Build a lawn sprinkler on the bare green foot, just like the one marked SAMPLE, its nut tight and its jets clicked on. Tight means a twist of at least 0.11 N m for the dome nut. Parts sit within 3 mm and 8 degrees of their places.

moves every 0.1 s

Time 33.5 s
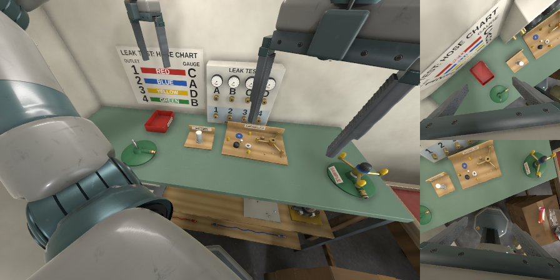C544 R537542298500600500577500436128e609513275 L449542400500600500577500436128e396496337

R500499498 L500499498
L501499492
L502499483e494499493
L503499468e489493483
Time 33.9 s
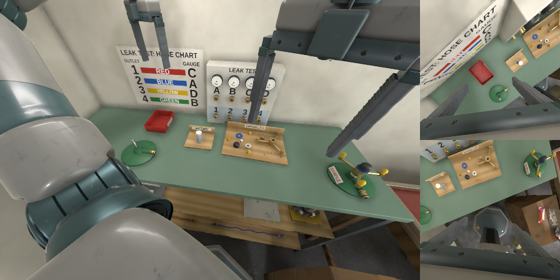C544 R537542297500600500577500436128e609513275 L449542398500600500577500436128e395496336

L504498452e482494476
L505498437
L506498428e475495466
L507499423e477491462
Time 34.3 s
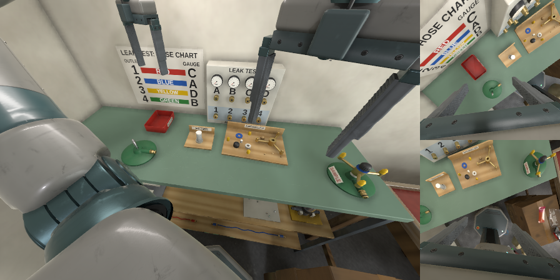C544 R537542297500600500577500436128e609513275 L451542380500600501577501436128e388495328

L507500421e480490461
L507500422e481494465
L507500426
L505499436
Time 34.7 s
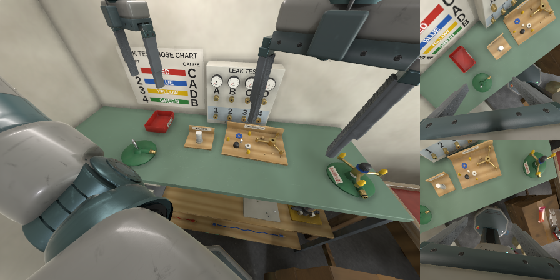C544 R537542298500600500577500436128e609514276 L453542357500600501577501436128e382493316

L504499449
L503499465
L502499480
hold
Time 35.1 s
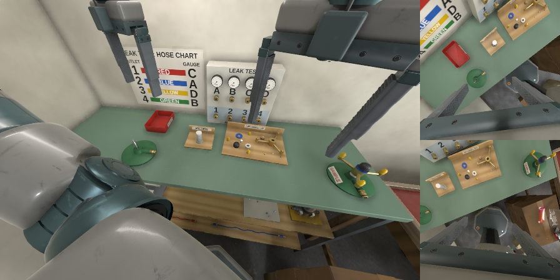C544 R537542298500600500577500436128e609514276 L454542347500600501577500436128e379492310

hold
hold
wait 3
L500498497
L501498497
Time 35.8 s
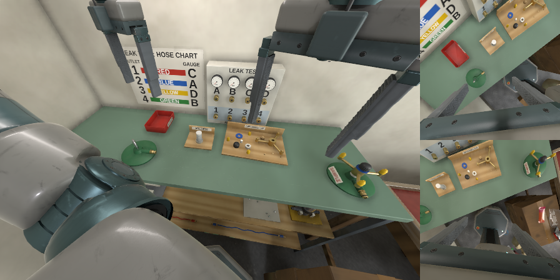C544 R537542298500600500577500436128e609514276 L454542346500600500577500436128e379492310

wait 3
L500499498
hold
hold
B500500502
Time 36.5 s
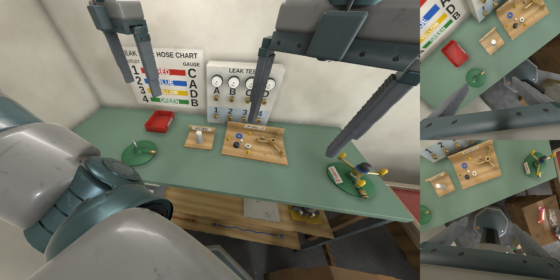C544 R537542298500600500577500436128e609514276 L454542346500600500577500436128e379492310

B500501510
B500503521
B500505532
B499507543
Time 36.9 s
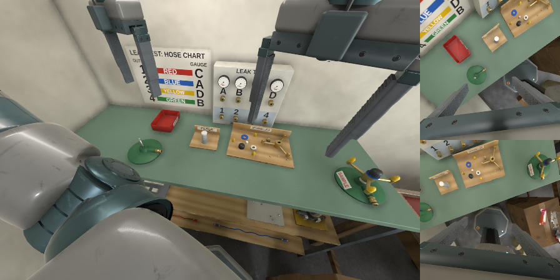C544 R537542298500600500577500436128e608514276 L454542346500600500577500436128e379492310

L499499499 B499509553
B499510561
B499510569
B498511575
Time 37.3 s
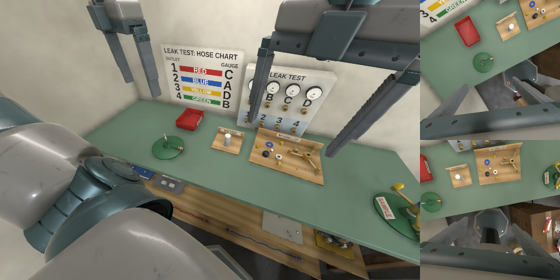C544 R537542298500600500577500436128e609514275 L454542346500600500577500436128e379492310

B498512579
B498512582
B498512584
B498513584
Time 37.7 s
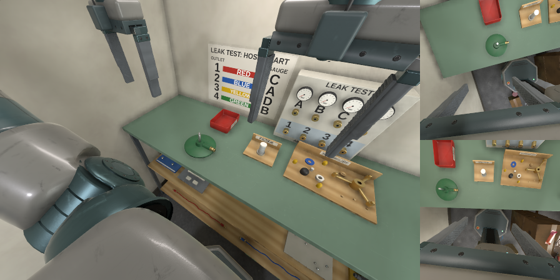C544 R537542298500600500577500436128e609514275 L454542346500600500577500436128e379492309

B499513581
B499512577
B499510572
B498510566
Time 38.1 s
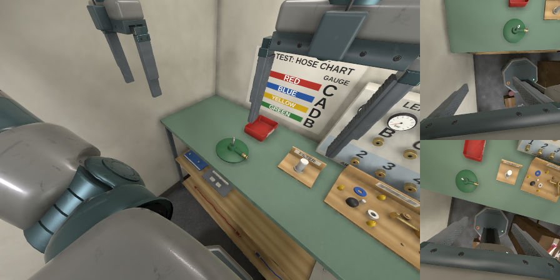C544 R537542298500600500577500436128e607514278 L454542346500600500577500436128e377492307

B499509558
B499507549
B500505539
B500504528
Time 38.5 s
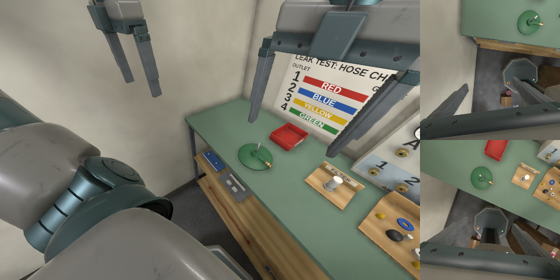C544 R537542298500600500577500436128e610514275 L454542346500600500577500436128e380492310

B500503516
hold
hold
hold
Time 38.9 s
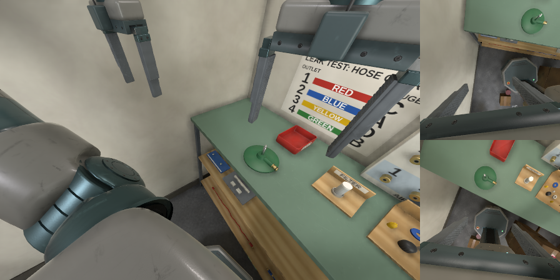C544 R537542298500600500577500436128e609514275 L454542346500600500577500436128e379492310

hold
hold
R508503495500501500460e510497491
R518507491500501500460e522492479
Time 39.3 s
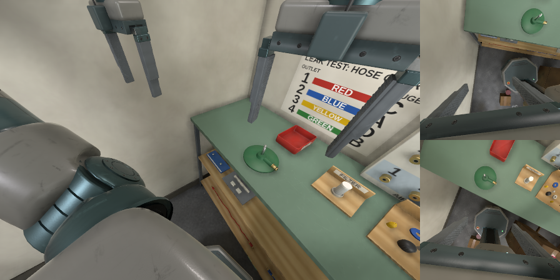C544 R537542298500600500577500436127e609513275 L454542346500600500577500436128e379492310

R534513485500502500460e538485461
R547517480501503500460e549481445
R557521475500504500460e555479431
R563524473500505501460e554483424
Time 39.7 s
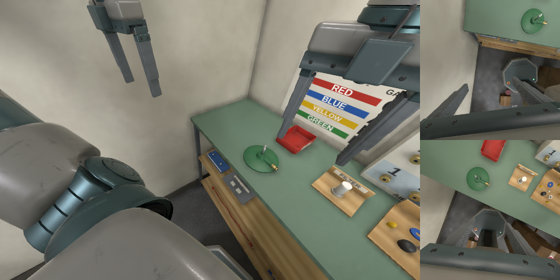C544 R547547294500600500575500434088e623508261 L454542346500600500577500436128e379492310

R566525471500505501460e552496426
R567525471500505501480e547501426
R567526471500505500500e543511431
R567526471500505500500e540520434
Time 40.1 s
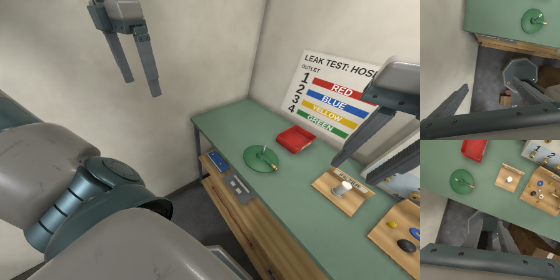C544 R570556285499600500571500430042e638507238 L454542346500600500577500436128e379492310

R567526471500505500500e537530438
R567526471500505500500e534535439
R568527471500505499500e529536440
R568527471500505499500e525537439
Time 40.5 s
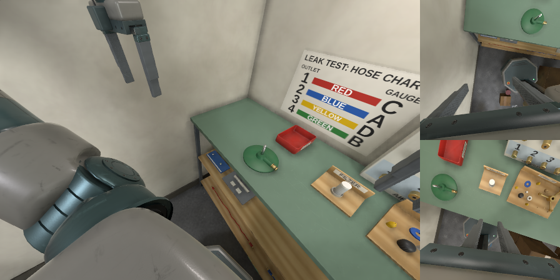C544 R591564277499600500567501426042e650517218 L454542346500600500577500436128e379492310

R567527471500505499500e520536439
R567526471500505499500e516535439
R567526471499505499500e512533441
R567527472499505499500e508530443
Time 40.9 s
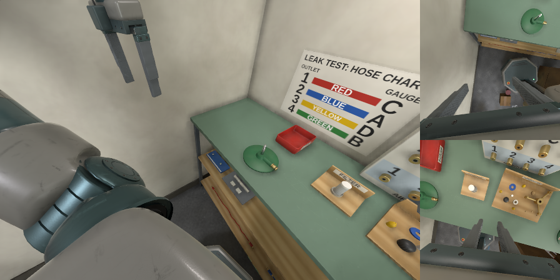C544 R609571269499600500564501423042e655528199 L454542346500600500577500436128e379492310

R567529472500504499500
R565532473500504499500
R559540475500504499500
R550549478500504499500
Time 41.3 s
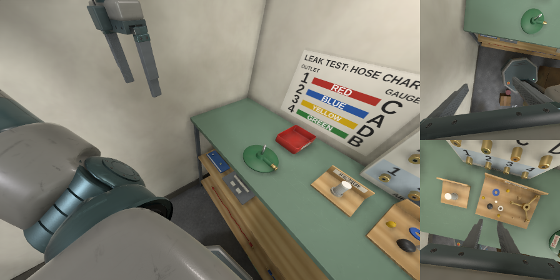C544 R632582260499600500560501420042e656538182 L454542346500600500577500436128e379492310

R537557484
R524559489500502499500
R512552494e499520486
R505540497e499512494
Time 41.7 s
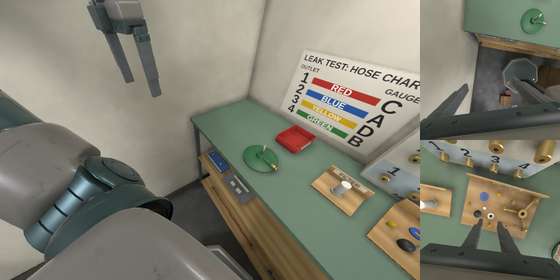C544 R642600256499600500558500418042e656547174 L454542346500600500577500436128e379492310

R501524499e500508496
Re500505498
hold
hold
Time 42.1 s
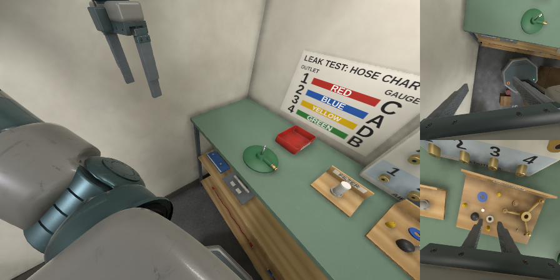C544 R642607256500600500558500418042e656549173 L454542346500600500577500436128e378492310

hold
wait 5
R499506500
R499513500
R499521500
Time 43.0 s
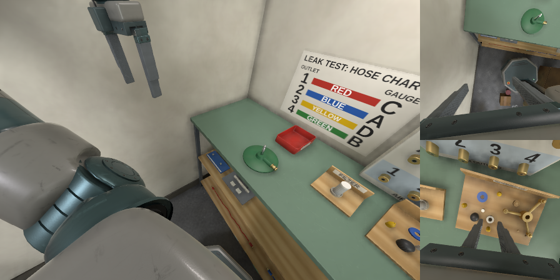C544 R642609256500600500558500418042e656550173 L454542346500600500577500436128e379492310

R500525500
R500523499
R500519499
R499512499
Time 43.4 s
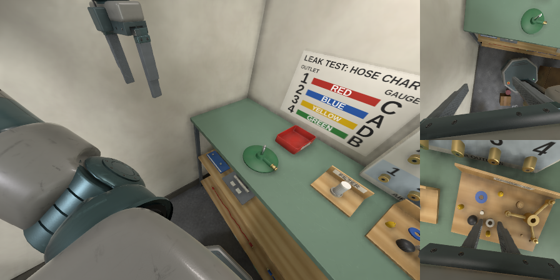C544 R642616256500600500558500418042e656552173 L454542346500600500577500436128e378492310

hold
hold
hold
hold
R500499499500500500460
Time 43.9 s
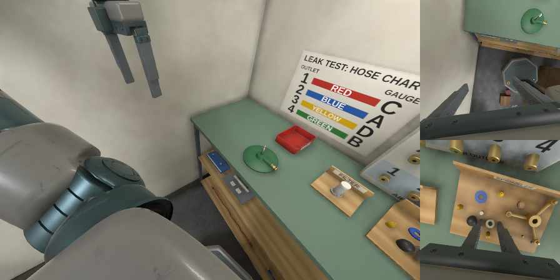C544 R642617256500600500558500418042e656553173 L454542346500600500577500436128e379492310

R500499499500500500460
R500499499500500500466
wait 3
R499496500
R499490500
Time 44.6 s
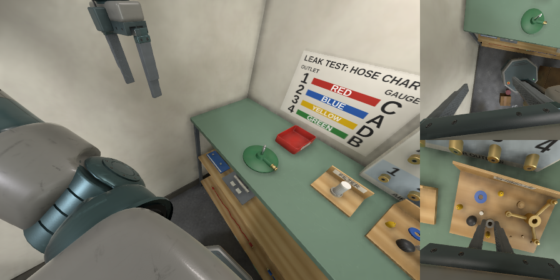C544 R642617256500600500558500418025e656553172 L454542346500600500577500436128e379492310

R499481500
R500472499
R500470499
R499472499e500487502
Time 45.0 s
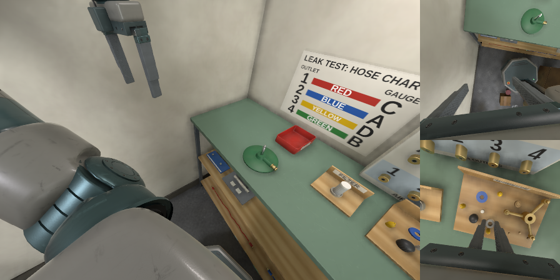C544 R642612256500600500558500418025e656551173 L454542346500600500577500436128e379492310

R499479499
R499487499
hold
hold
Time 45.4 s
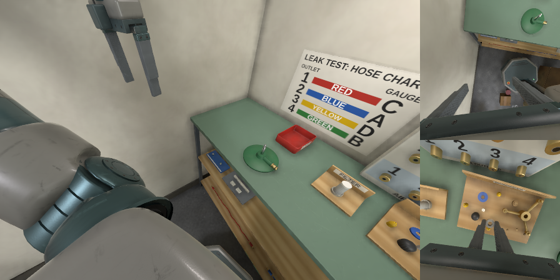C544 R642604256500600500558500418025e656547173 L454541346500600500577500436128e379492310

hold
hold
R498491501
R495482504
R485472514
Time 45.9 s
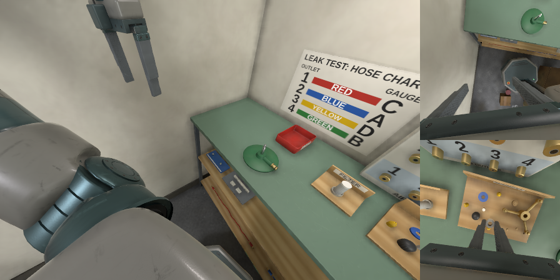C544 R642603257500600500558500418025e656547174 L454541346500600500577500436128e379492310

R475469525
R463472538
R455479546
R450485551e501485570
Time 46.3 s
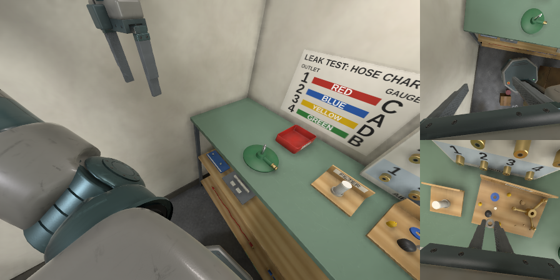C544 R635595264500600500558500418025e657542187 L454541346500600500577500436128e379492310

R447490552e498485570
R446492552
R446493553
R447493553
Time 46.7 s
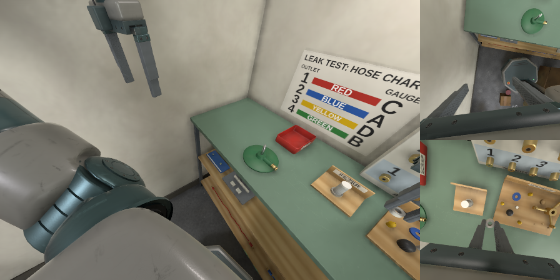C544 R617592283500600499558499418025e656538209 L454542346500600500577500436128e379492310

R447493553
R447493553e477490572
R447493553e473488570
R447493552
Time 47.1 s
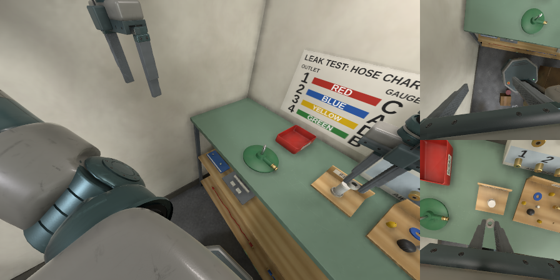C544 R600590300500600499558499418025e650535232 L454542346500600500577500436128e379492310

R447494552
R447493552
R448493553
R448493553
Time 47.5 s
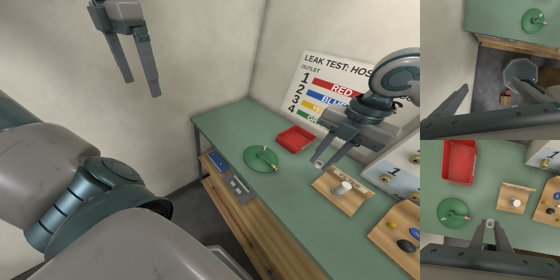C544 R586588314500600499558499418025e638532253 L454542346500600500577500436128e379492310

R448493553
R447494552e450492553
R448496551
R453505547
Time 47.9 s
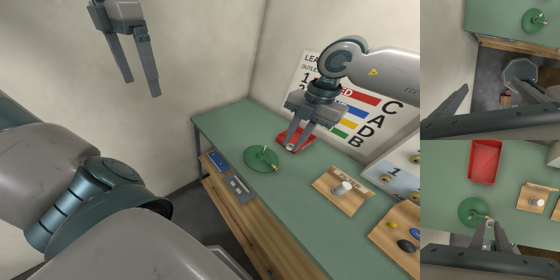C544 R568586333500600499558499418025e623530270 L454542346500600500577500436128e379492310

R459515540
R472523528
R484525516
R494519507
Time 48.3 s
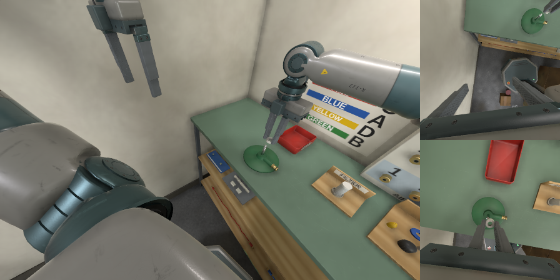C544 R558591343500600499558499418025e613533279 L454542346500600500577500436128e379492309

hold
hold
hold
hold
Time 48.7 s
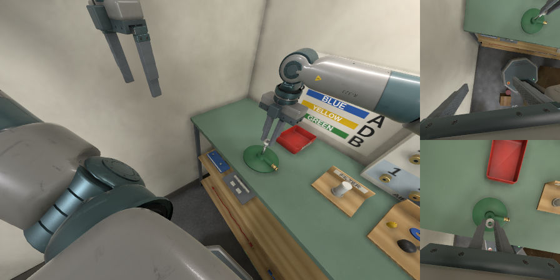C544 R557595344500600500558500418025e612534280 L454542346500600500577500436128e379492309

hold
R500499498
hold
R500501498
R499505498
R499510498
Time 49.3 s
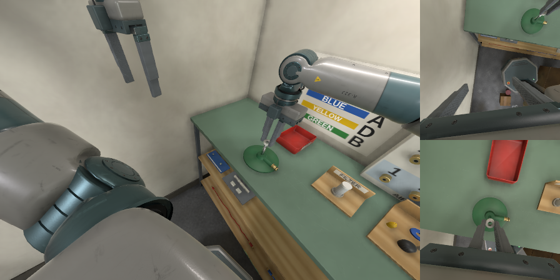C544 R557596344500600500558500418025e612535280 L454542346500600500577500436128e379492310

R499512498
R500513499
R500513499
R500515499
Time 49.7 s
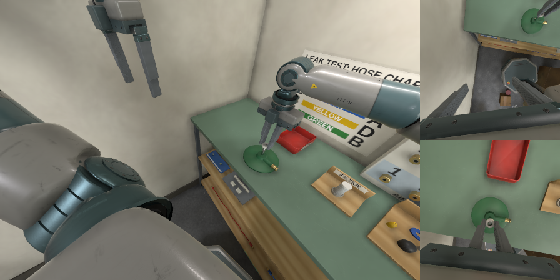C544 R556600344500600500558500418025e612537280 L454542346500600500577500436128e379492309

R500519498
R500523498
R500526498
R500524499
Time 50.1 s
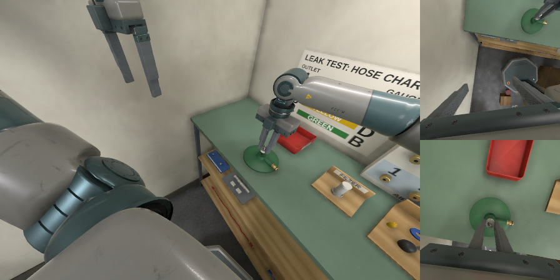C544 R556607344500600500558500418025e613541280 L454542346500600500577500436128e379492309

R500520499
R500513499
hold
hold
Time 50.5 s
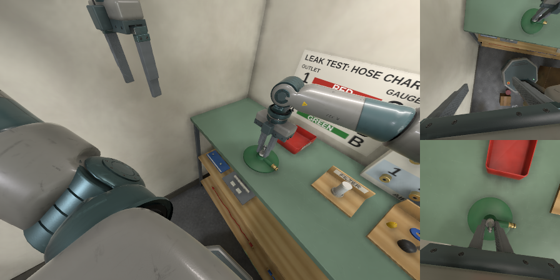C544 R556611344500600500558500418025e613544281 L454542346500600500577500436128e379492309

R500500498
hold
hold
R500500498500500500524
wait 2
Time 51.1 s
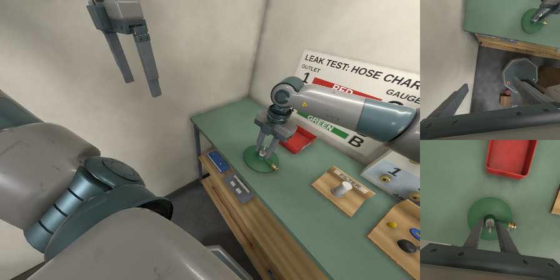C544 R556612344500600500558500418039e613544281 L454542346500600500577500436128e379492309

hold
R500497499
R500490499
R500479499
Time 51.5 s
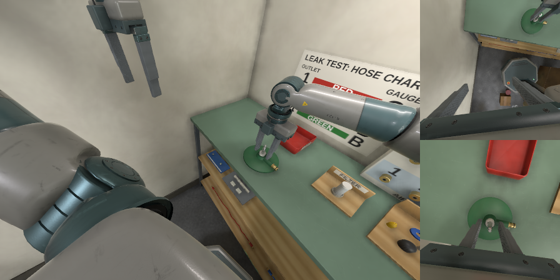C544 R556611344500600500558500418049e613544281 L454542346500600500577500436128e379492309

R501463499
R502449497
R509440490
R517440481
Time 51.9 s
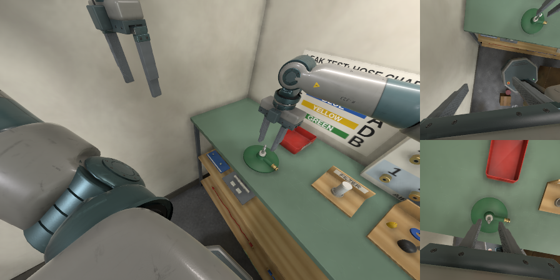C544 R558596343500600500558500418049e613537280 L454542346500600500577500436128e379492309

R530453469
R541470459
R549487451
R552496447e549500450
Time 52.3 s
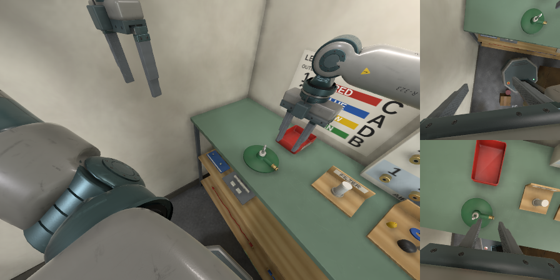C544 R568586333500600501558501418049e624530270 L454542346500600500577500436128e379492310

R553501446e548502446
R553504445
R553505445
R553505445
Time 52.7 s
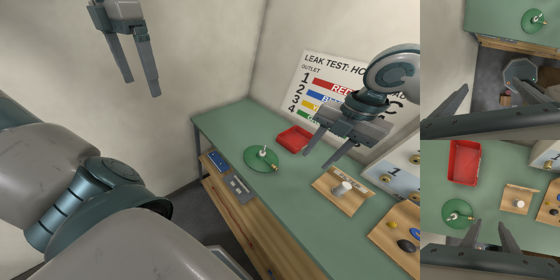C544 R584587317500600501558501418049e639532252 L454542346500600500577500436128e379492310

R553505445
R553504445
R553504446
R553504446e525510433
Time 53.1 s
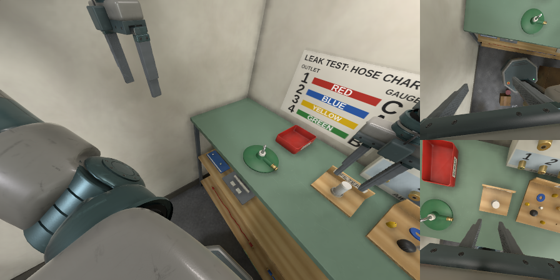C544 R603589299500600501558501418049e650535232 L454542346500600500577500436128e379492310

R553505446e521509432
R553505445e518510429
R553504445e514510429
R553504445e510510429
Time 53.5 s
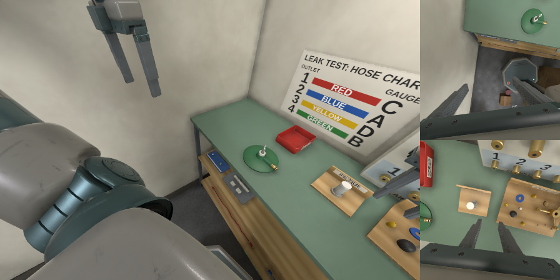C544 R619591282499600500558501418049e656538210 L454542346500600500577500436128e378492310

R553504446e506510430
R553504446e502509432
R553504446
R553504446
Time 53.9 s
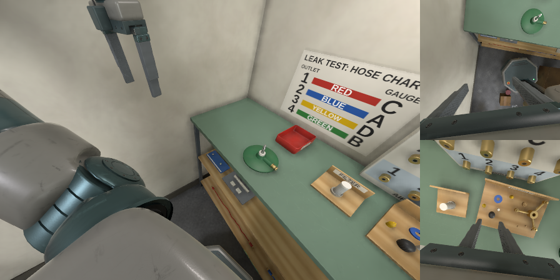C544 R636592266499600500558501418049e657541188 L454542346500600500577500436128e379492310

R553504446
R553505446
R552507447
R551512448
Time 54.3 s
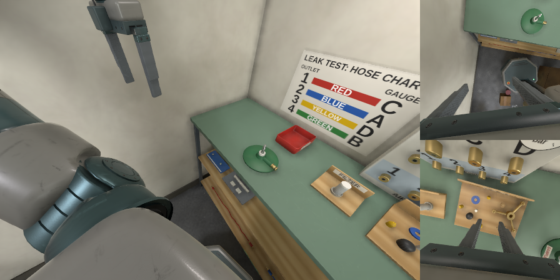C544 R652594250499600500558501418049e655545169 L454542346500600500577500436128e379492310

R545521453
R537529461
R525532473
R514529484
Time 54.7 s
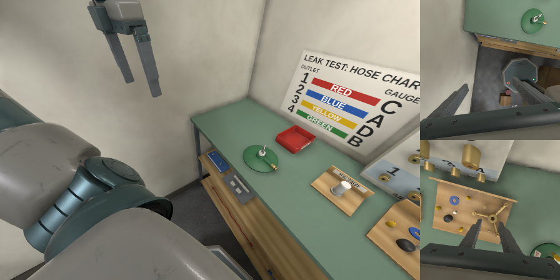C544 R664603239499600500558501418049e651549157 L454542346500600500577500436128e379492311

R506520493
hold
R500503499
hold
